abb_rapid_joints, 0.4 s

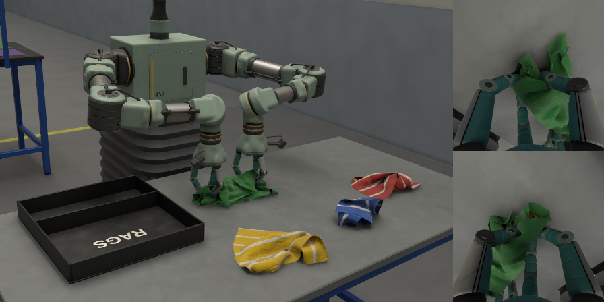R joints 85 26 -94 110 -129 103 52, 443 -75 28, 1 1 -100, -100 0 -1, 9, tips 0 -19 145, 10 6 143, -1 6 142. L joints 86 26 -94 110 -128 103 53, 439 77 29, 0 0 -100, 100 0 0, 28, tips 0 29 146, 16 -9 144, -7 -19 143. Torso joints 344. Base. Camera 1580 -873 655, -75 56 -34, 59 81 4
T_ROB_R: MoveAbsJ [85.1,25.9,-93.6,109.5,-128.9,103.5,51.5], vmax, fine, tool0;
T_ROB_R: g_MoveTo 9.1;
T_ROB_R: Set_thumb [0.0,-19.3,145.2];
T_ROB_R: Set_index [10.2,6.2,142.8];
T_ROB_R: Set_middle [-1.0,6.4,142.3];
T_ROB_L: MoveAbsJ [85.9,26.2,-94.4,110.5,-128.0,102.8,52.7], vmax, fine, tool0;
T_ROB_L: g_MoveTo 28.4;
T_ROB_L: Set_thumb [0.0,28.7,146.3];
T_ROB_L: Set_index [15.6,-8.8,144.2];
T_ROB_L: Set_middle [-6.6,-18.9,143.4];
Set_torso [344.3];
Set_base [0.0,0.0,0.0];

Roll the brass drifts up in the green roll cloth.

T_ROB_R: MoveAbsJ [85.2,26.0,-93.6,109.5,-128.6,103.6,51.3], vmax, fine, tool0;
T_ROB_R: g_MoveTo 0.0;
T_ROB_R: Set_thumb [0.0,-6.2,139.7];
T_ROB_R: Set_index [0.2,0.0,137.2];
T_ROB_R: Set_middle [7.7,-4.7,135.3];
T_ROB_L: MoveAbsJ [85.7,26.0,-94.6,110.0,-127.9,102.8,52.4], vmax, fine, tool0;
T_ROB_L: g_MoveTo 13.3;
T_ROB_L: Set_thumb [0.0,21.7,144.4];
T_ROB_L: Set_index [15.4,-8.9,143.8];
T_ROB_L: Set_middle [-11.7,-6.6,143.6];
Set_base [-0.1,0.0,0.0];
